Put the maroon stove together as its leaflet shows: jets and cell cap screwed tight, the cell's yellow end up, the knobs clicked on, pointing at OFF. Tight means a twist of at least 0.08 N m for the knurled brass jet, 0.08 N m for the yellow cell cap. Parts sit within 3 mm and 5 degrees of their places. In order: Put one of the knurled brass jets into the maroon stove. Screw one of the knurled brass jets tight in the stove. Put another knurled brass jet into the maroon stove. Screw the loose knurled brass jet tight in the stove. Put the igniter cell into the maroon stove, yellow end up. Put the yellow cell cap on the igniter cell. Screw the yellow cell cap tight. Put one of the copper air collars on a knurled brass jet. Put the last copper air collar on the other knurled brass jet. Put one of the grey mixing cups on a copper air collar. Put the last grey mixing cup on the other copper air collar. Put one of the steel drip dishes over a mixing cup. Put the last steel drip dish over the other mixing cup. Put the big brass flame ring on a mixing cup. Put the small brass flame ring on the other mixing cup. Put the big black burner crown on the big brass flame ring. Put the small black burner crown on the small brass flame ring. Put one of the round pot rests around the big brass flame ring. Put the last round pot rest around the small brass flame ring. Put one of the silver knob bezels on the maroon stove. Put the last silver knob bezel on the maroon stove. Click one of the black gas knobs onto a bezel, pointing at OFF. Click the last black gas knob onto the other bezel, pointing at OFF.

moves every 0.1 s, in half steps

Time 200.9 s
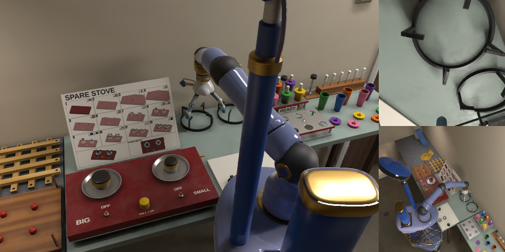C539 R515710548501600499567499574142t500407640i586548637m420546640e528620472

R505502513500412500500i494499503
R495504520500412500500e510520516
R487506523500416500500
R479508521500426500500
R477508520500436500500
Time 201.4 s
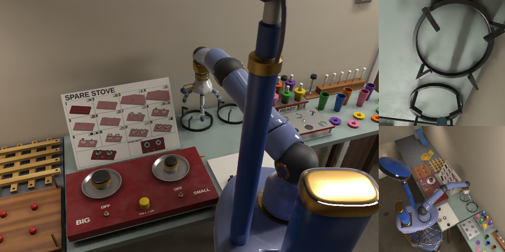C539 R513711552502600501498500600142t500407640i580547640m419547640e531624476

R477510516500450500500
R474510512500464500500
R480506506500480500500
R488504503502492501500
R495500502502498501500
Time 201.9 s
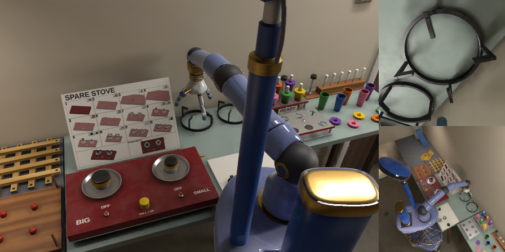C539 R508713555502600501469500595142t500407640i580547640m419547640e532631479

hold
hold
hold
R502504496499502502500
R502510496498502504500
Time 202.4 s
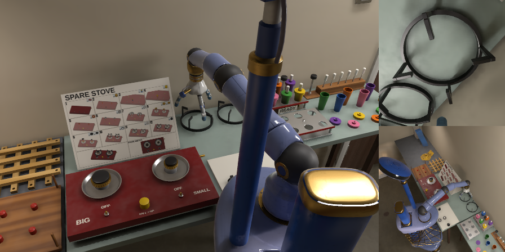C539 R508714555501600501469500595142t500407640i580547640m419547640e532631479

R504524497
R503538499
R500544500
R500544500499500502500
R500544500
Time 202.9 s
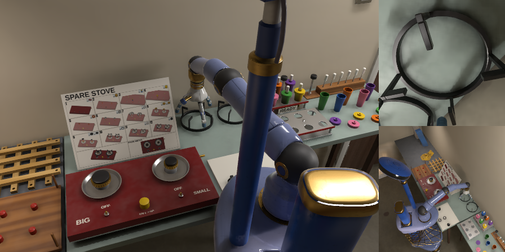C539 R508724555500600500470500595142t500407640i580547640m419547640e532635480

R500542500500500500500t500501501i499499501m504498502
R498532499t500504503i497498503m505497504
R500520500
R500508500t500504503i496498503m504498503
Rt500504502i495497503m506497503
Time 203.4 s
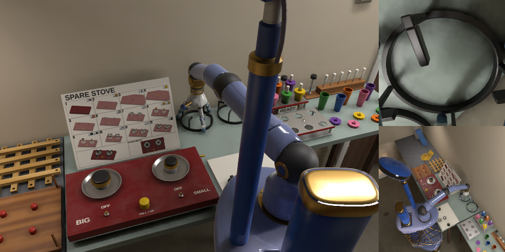C539 R508730555500600500470500595142t500412643i577545643m425544644e532640481

Rt500503502i495497503m506496503
R500500500t500503502i496497503m505497502
Rt500503502i496498502
Rt500504502i496498502m498501500
Rt500503501i499500500
Rt500504501i493496503m510494504
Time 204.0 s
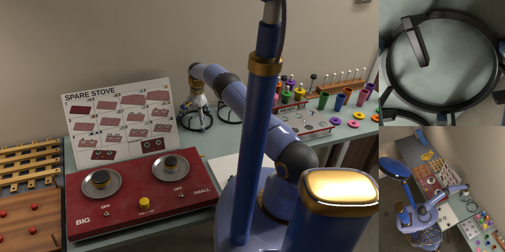C539 R508730555500600500470500595142t500416646i572542645m427542646e532640481

Rt500510503i486491506m518489506
Rt500514504i479487507m523487506
Rt500514504m521489505
Rt500514504m520489505
R501498498
R501488498
R503474495
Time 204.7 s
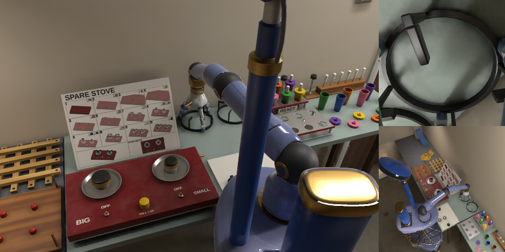C539 R508729554500600500470500595142t500417646i572541646m430540647e532639481

R517454477
R536444453
R550440422
R556444400
R550448384e507378424
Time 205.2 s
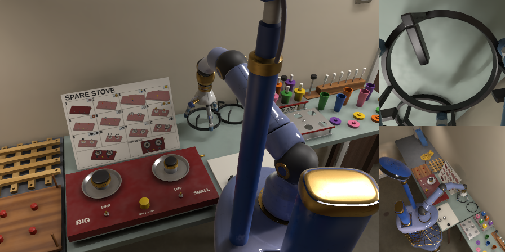C539 R517717540500600501470499595142t500417646i572541646m430540647e533612471

R539454377e507394419
R517458371e507408415
R498462369496500498500t501514504i480488506e508422413
R475464371e504436413
R455466377e498448415
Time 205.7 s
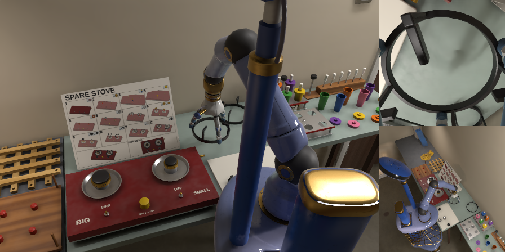C539 R521706508500600501470499595142t500417646i572540646m430540647e535589448

R435468385
R420472393t501515504m519490505
R409474403t501515504i480488506
R398476412t501515504
R389478421t501515505i481488506
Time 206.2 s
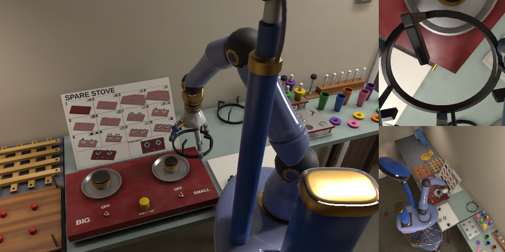C539 R500699481500600501470499595142t500417646i572540646m431540647e533581430

R386482428t502515505
R383484433t502515505
R381486439t502515504e451524468
R379488443t502515504
R375490445t502515504m518489505
